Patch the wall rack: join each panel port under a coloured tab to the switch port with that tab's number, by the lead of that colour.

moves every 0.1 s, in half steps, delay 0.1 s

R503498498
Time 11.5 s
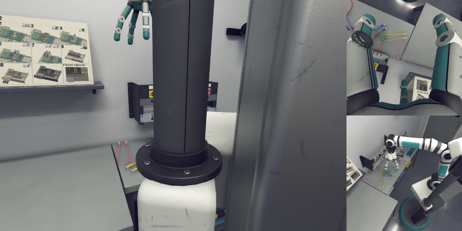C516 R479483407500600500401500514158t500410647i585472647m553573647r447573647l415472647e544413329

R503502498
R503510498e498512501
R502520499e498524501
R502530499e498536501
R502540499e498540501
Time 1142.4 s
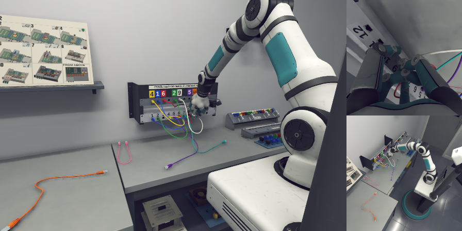C516 R536573505490588546409510460026t500476646i486505614m510516643r491517645l521507589e568465393

R512472489496500498500r503492498
R515468487496502498500r502494497
R518464483496502498500t500501499m499498501r500501500
R522458483494500499500t500502499m498496501r498503502
R528450484493500497500t500502499
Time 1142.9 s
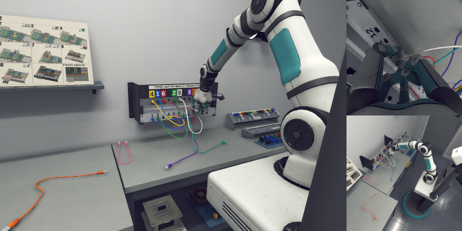C516 R539566502491590544409510461021t500476646i486505614m510516644r493510644l521507589e570462388

R531446481493500497500t500502499m499498502
R531444479493500497500m500500502r499501501
R530444473494502499500t500501499
R527446465493504500500
R522448454492506503500
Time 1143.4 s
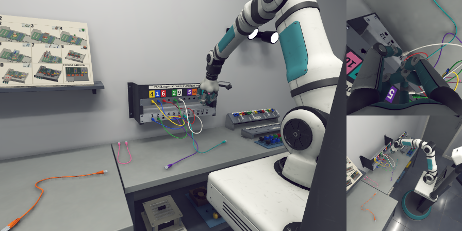C516 R547551496493592538408510461020t500478645i486505614m509513646r491513646l521507589e574457380

R517450447492508503500
R515452444493510504500
R514454442492510506500
R514452442492510506500
R512452443493508504500
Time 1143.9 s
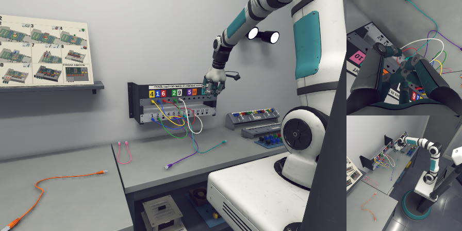C516 R551540483493594533406504467020t500479644i486505614m509513646r491513646l521507589e578452367

R511460452493508504500
R508478473
hold
hold
hold
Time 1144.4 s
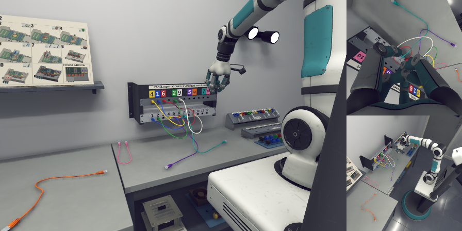C516 R553532473492595530404500472020t500479644i486505614m509513646r491513646l521507589e580450358

R495506475496524508500t500512491i526491527m496493487r504494487l477492543
R491514451494550516500t500510488i585472537m497496486r503496486l418473563
R488516440493562519500t500504491i618462515m502502492r498502492l369457536
R488518440495562521500t500495495m503505494r496505494
R487520441492560520500t500494498m504505497r496506497
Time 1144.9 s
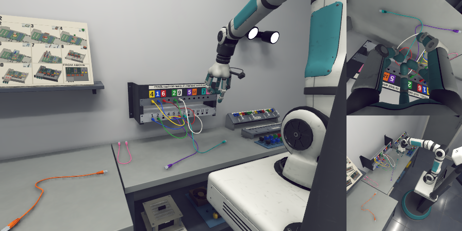C516 R551535466491595529400491501009t500487635i551483654m507510635r493510635l461487652e581449352

R490518442491560518500i520494487r498504498
R490518442491562518500i511497492l491497492
R488518443492562520500i508497493
R488518443492562520500
R488518443491562518500
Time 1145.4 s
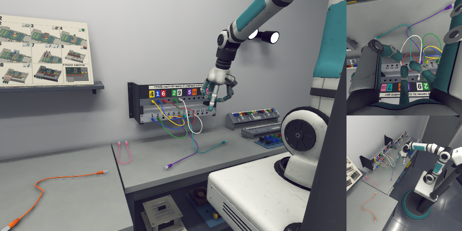C516 R547541449490596527424475560022t500481633i611464631m511515632r489515632l388463630e584448341

R487518446490562517500
R484520451490562517500
R478520460490562517500
R474520465491562518500
R471520471491560518500
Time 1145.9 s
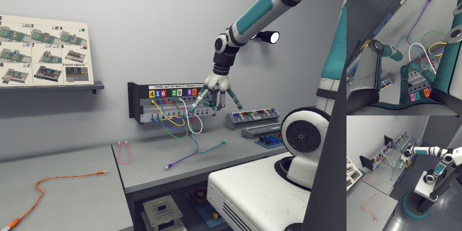C516 R542546435490596525473474593022t500481633i612463629m511515632r489515632l387463629e587449334

R469522472489560519500
R469522475489562519500
R469520475490562517500
R469520475488562515500
R469522475488562518500
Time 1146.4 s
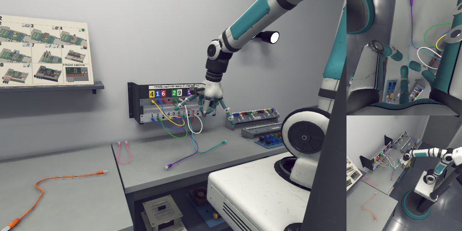C516 R533552428488597522532483593022t500481633i612463629m511515632r489515632l387463629e588449335

R469522475488562518500
R469520472490562517500
R468520474488562515500
R469522475487562513500
R468522478486562515500
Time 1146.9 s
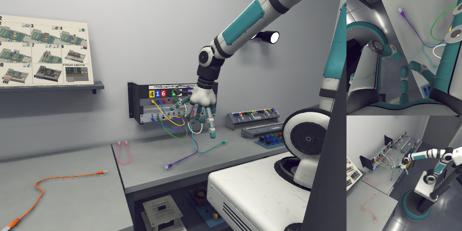C516 R524558421486597519579499561022t500481633i612463629m511515632r489515632l387463629e587448337

R469524480485562513500
R473528485481560508500
R473532492477558506500
R474536498473558506500
R475538502470558506500
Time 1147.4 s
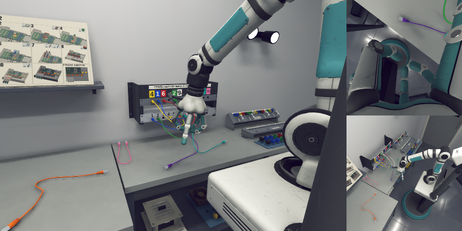C516 R516566417487599510599512508022t500481633i612463629m511515632r489515632l387463629e581448345

R478540503468556500500
R477540506469556494500
R477540506468556492500
R481538503469550494500
R489522502482532498500
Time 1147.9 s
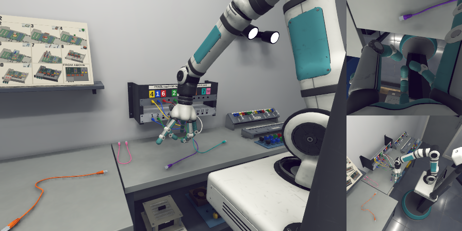C516 R509577417490599487589503455022t500481633i612463629m511515632r489515632l387463629e567452362

R497506499
hold
hold
Ri501500499l502501501
Ri491503507l511504509
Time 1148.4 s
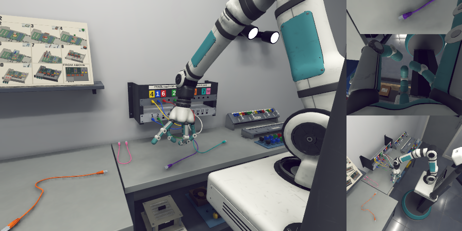C516 R508579417489598483584500446022t500481633i612463629m511515632r489515632l388463629e564453366

Ri487504510l517506513
Ri487504510l518506512
Ri489504507l519506511
Rl519506509
Rl520506508
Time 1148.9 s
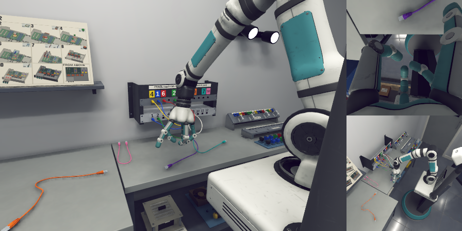C516 R508579417489598483585500447022t500481633i599468640m511515632r489515632l407470643e564453366

Rl520507506
Rl520507505
Rl521507503
Rl521507502
Rl521507500
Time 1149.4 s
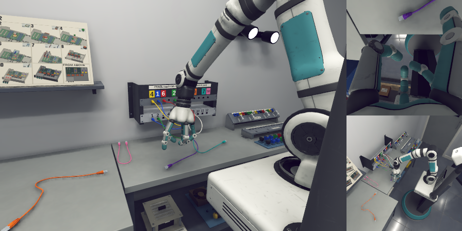C516 R508579417489598483585500447022t500481633i595469642m511515632r489515632l440481653e564453366

Ri493502504l521507499
Ri488504505l520506497
Ri480506508l520506496
Ri480506507l519506494
Ri480507505l519506493
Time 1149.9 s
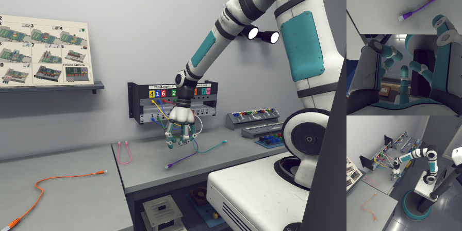C516 R508579417489598483585500447021t500482633i581474648m511515632r489515632l470490650e564453366

Ri480507504l518506492
Ri479507502l517506490
Ri479507501l517505489
Ri480506499l516505488
Ri480506498l515505487
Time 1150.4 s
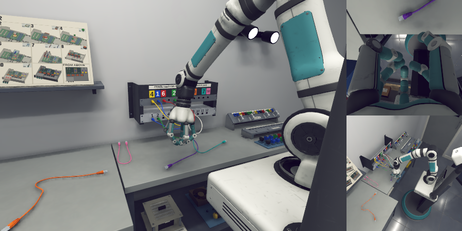C516 R508579417489598483585500447022t500481633i550484653m511515632r489515632l496499637e564453366

Ri480506496l513505486
Ri481506495l512504485
Ri481506494l511504485
R503502501i482506492l510504484
R505522511498506501500i483506491l507502486
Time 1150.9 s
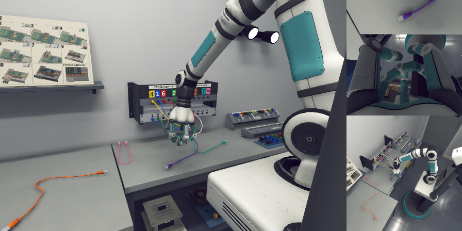C516 R508579417489598483585500447022t500481633i525492647m511516632r489515632l514504618e564453366

R507542522498512501500i483506490l504501489
R507552529500516500500i484505489l502500491
R506552527502516499500i485505488l500500492
R507552524500516500500i486504487l500500493
R507548524501514502500i487504486l499500493
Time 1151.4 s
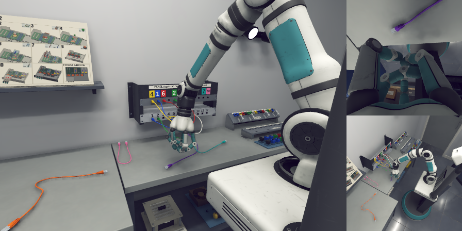C516 R509591423487598483578499437022t500481632i498501631m511516632r489515632l521507599e560457374

R506528515501510502500i488504485l499500495
R505508504i490504485
Ri492503487l500500499
R503498498i494502488
hold
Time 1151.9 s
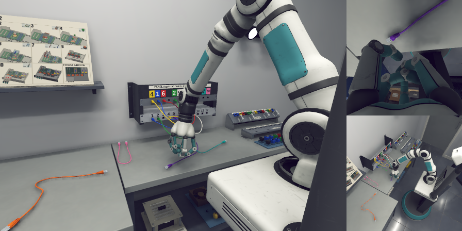C516 R509597426486598484574500433022t500481633i486505617m511516632r489516633l520507591e558460379

hold
hold
hold
hold
R496508501511504509500
R488520503521508520500
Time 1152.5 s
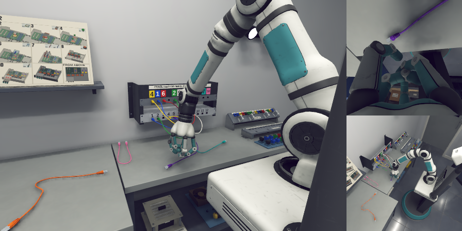C516 R509597426485598485574501432022t500481633i486505615m511516632r489516633l521507590e558460379

R485524503524512525500
R486522505524512525500
R491518504521510520500
R493516504515506514500
R492516503513506513500
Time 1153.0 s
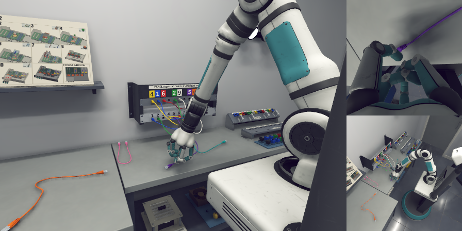C516 R504603428466594506564528429022t500481633i486505615m511516632r489516633l521507590e559459378

R491516504511506509500
R491518504509504506500
R489520505
R491518504
R492512503
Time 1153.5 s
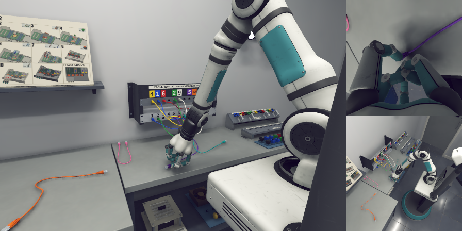C516 R502608429461591514560537429022t500481633i486505615m511516632r489516633l521507590e555462381

R498510501
R502510499
R503510498
R502506499
hold
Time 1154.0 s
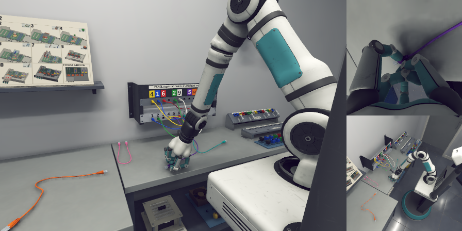C516 R500611430461591514560537429021t500481633i486505615m511515632r489516633l521507590e553464383

R500502500
hold
hold
Rm501502502
hold
Rt500512505m494494501r505493501
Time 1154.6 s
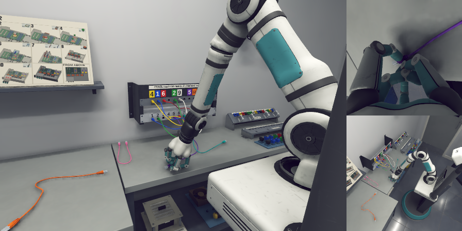C516 R501612430462591514560537429020t500481633i486505615m510513630r489516633l521507590e553464383

Rt500517499
Rt500519496m494494501r505493501
Rt500522488m495493500r505492499
Rt500524482m495493500r503491500
Rt500525480m495493500r501490500
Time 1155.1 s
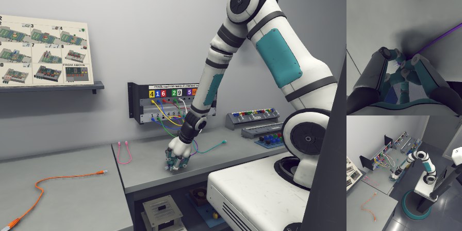C516 R500612430461591514560537429006t500492638i486505615m506508633r493514636l521507590e553464383

Rt500525480m495492499r500486497
Rt500524479m495490495
Rt500524479m494488492r500484494
Rt500524479m493488490
Rt500524478
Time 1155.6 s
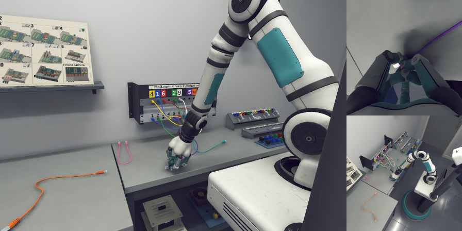C516 R501611430460591514560537429003t500498638i486505615m504508637r493517641l521507590e553464383

Rt500524478
Rt500524478
R501508497t500519484m495489491r500490496
R504502495498500501500t500517486
R507496493t500516487
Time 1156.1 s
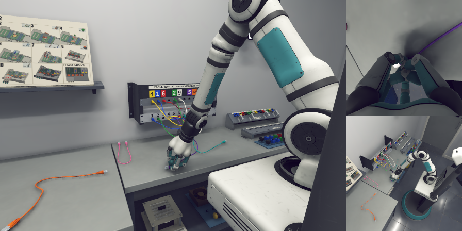C516 R501611430460591514560538430003t500500639i486505615m504509637r492518642l521507590e553464383

R510490493t500513490m495489492
R513482494m495489492
R514478495m495489492r502495497
R512482497
R506490498
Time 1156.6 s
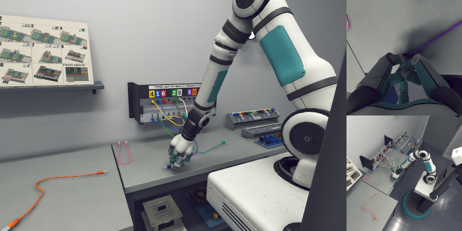C516 R502608429460591514560537429002t500502639i486505615m504511637r490511640l521507590e556461381

Rm496489492
R502498499
hold
hold
hold
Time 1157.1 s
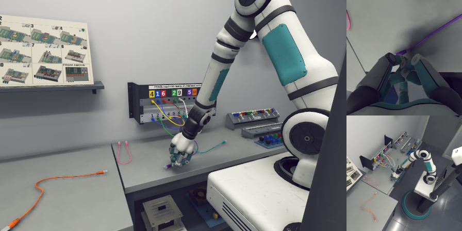C516 R503607429460591514560537429003t500502639i486505615m505512637r490510640l521507590e557461380

hold
Rm496489493
hold
hold
hold
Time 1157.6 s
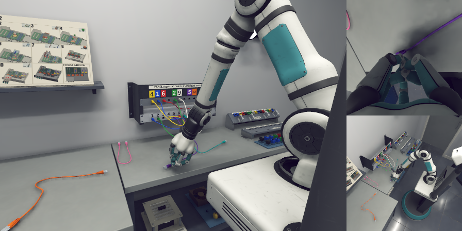C516 R503607429460591514560537429003t500502639i486505615m505511637r490510640l521507590e557461380

hold
hold
hold
hold
R504490495496498498500t500500493i511496515m497491497r508493494l488496529
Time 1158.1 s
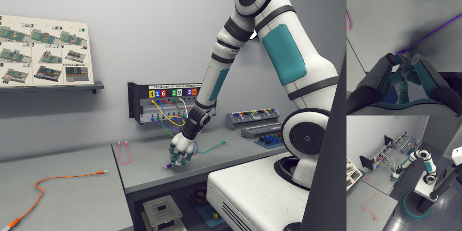C516 R503607429460591514560537429003t500502639i486505615m505511637r490510640l521507590e557461380

R508484494493496493500t500489494i566479538m500496495r505496492l438479562
R510482493490496490500t500486497i624460513m503499495r503500493l374459543
R510482493489496488500t500489494m504505496r499503493
R513476494487494485500t500495493m505505496r497505496l406470493
R518470490485492481500t500493497r496506499l466489482
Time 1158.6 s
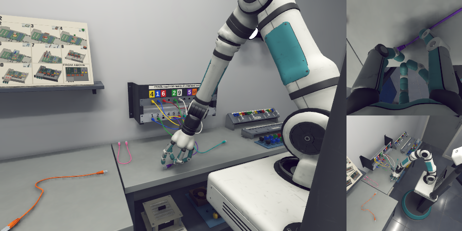C516 R504603427466594507564529429009t500487636i582473649m508510634r493509633l427476652e558459378

R519466489483490478500i510497491l488496491
R519466489482490476500l490497491
R514476493488494482500
R509490496494498492500t500501500
Ri501500500m500499500l498499498
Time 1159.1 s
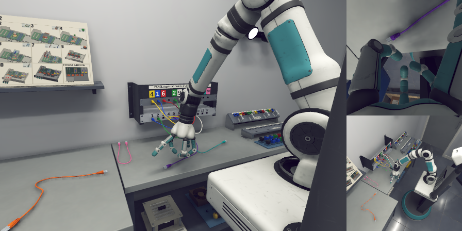C516 R509596425482598492572507431023t500480633i612464630m511516633r489515632l391465632e559458375

Rl499500500
R502498499l500500501
Rl500499500
Rl501500500
hold
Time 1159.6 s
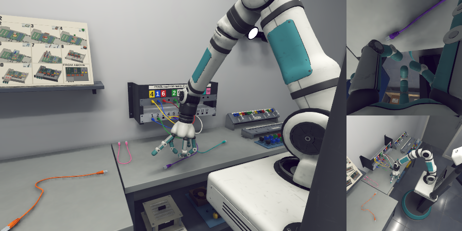C516 R509596424484598491573505432022t500481633i613463629m511515633r489515632l387463629e559458376

Ri503499496l494498494
Ri498500501l496499496
Ri492503507l508503507
Ri494502506l514505512
Rl518506513
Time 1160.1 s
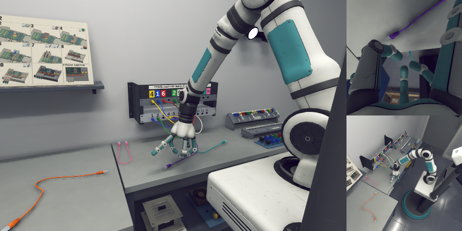C516 R509596424484598491573505432022t500481633i610464631m511515633r489515632l387463629e559458376

Ri500500499l518506512
Ri497501502l519506510
Ri495502503l520506509
Ri492502505l520506508
Ri493502504l521507506
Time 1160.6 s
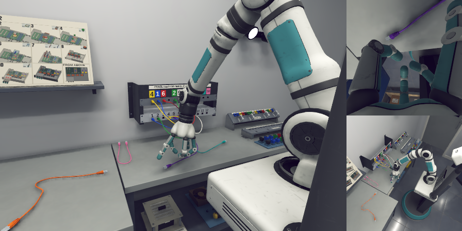C516 R509596424484598491573505432022t500481633i604466637m511515633r489515632l413472647e559458376

Rl521507504
Rl521507503
Rl521507501
Ri498501501l521507500
Ri491503504l521507498
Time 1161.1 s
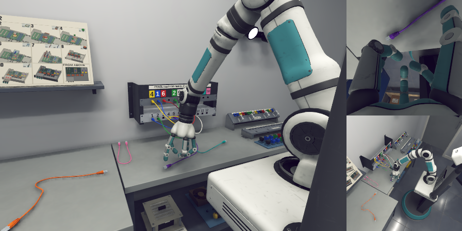C516 R509596424484598491573505432022t500481633i596469641m511515633r489515632l446483656e559458376

Ri480506508l521507497
Ri480506508l520507495
Ri480507506l520506494
Ri480507504l519506492
Ri480507503l519506491
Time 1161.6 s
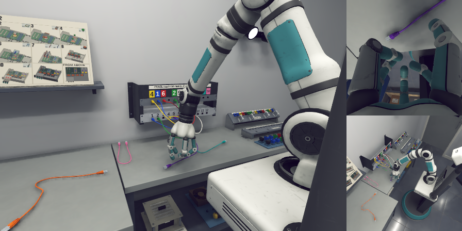C516 R509596424484598491573505432021t500482633i578474649m511515633r489515632l475492652e559458376

Ri479507501l518506490
Ri480507500l517506489
Ri480507498l516505487
Ri480506497l515505486
Ri480506496l514505486
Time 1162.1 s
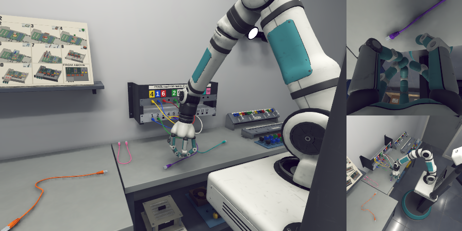C516 R509596424484598491573505432021t500481633i548485652m511515633r489515632l502501638e559458376

Ri481506494l511504487
Ri482506493l507503489
Ri482506492l504502492
Ri483505490l502501493
Ri484505489l502501493
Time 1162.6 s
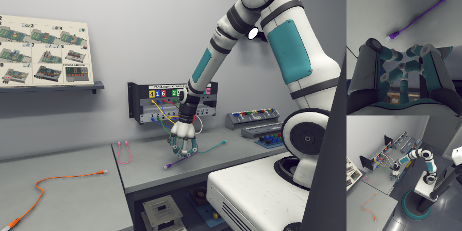C516 R509596424484598491573505432022t500481633i517494643m511515633r489515632l519506618e559458376

Ri485505488l501500493
Ri486505487l501500493
Ri487504486l501500493
Ri488504486l500500493
Ri488504485l500500494
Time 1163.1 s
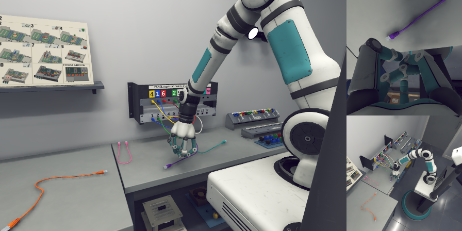C516 R509596424484598491573505432022t500481632i496501628m511515633r489515632l521507607e559458376

Ri489504485l499500494
Ri490504485l499499495
R495506503500504500500i491503486l498499496
R483520511499510503500
R476532518501516504500
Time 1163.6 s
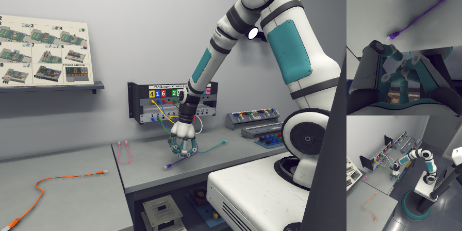C516 R509596425484598491573505431022t500481633i488504617m511515633r489515632l522508593e559458376

R473536521502518506500
R475532517502516506500l499499503
R479528512501512504500
R486526507499508503500
R491526501
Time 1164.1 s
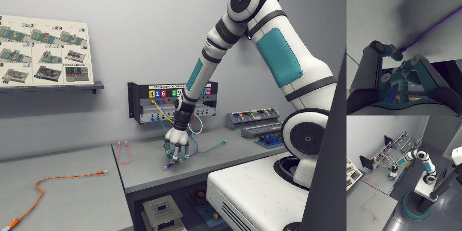C516 R501605430479598494562508422022t500481633i486504615m511515633r489515632l521507590e553464383

R493522497501502502500
R496516498
R499512498
R502510499
R502510499
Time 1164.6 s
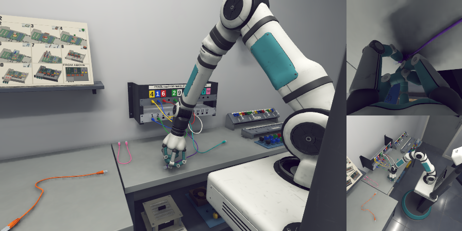C516 R499611430479597494560508420022t500481633i486504615m511515633r489515632l521507590e549467386

R502508499
R502506499
hold
hold
hold
